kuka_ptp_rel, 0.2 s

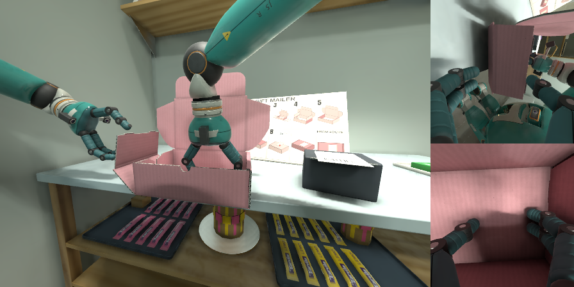R joints 143 20 -111 87 -74 60 -3, 492 103 820, 21 -2 -98, 3 -100 3, 69, tips 0 -42 144, 12 43 147, -12 44 145. L joints 100 104 -94 88 -9 71 -109, 480 352 903, 10 -86 -49, 1 -50 87, 69, tips 0 44 145, 12 -40 142, -12 -45 145. Torso joints 364. Base. Head 14 8. Camera 181 22 947, 96 24 -14, 24 -97 0

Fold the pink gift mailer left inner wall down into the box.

R: GRIP(70.8)
L: PTP_REL {A1 5.55, A2 -0.85, A3 -7.86, A4 -0.27, A5 1.39, A6 -0.84, A7 -2.34}
L: GRIP(69.5)
L: SET_thumb({thumb_x 0.0, thumb_y 6.9, thumb_z 5.9})
L: SET_index({index_x 0.0, index_y -0.6, index_z 1.1})
L: SET_middle({middle_x 0.0, middle_y -4.7, middle_z 6.1})
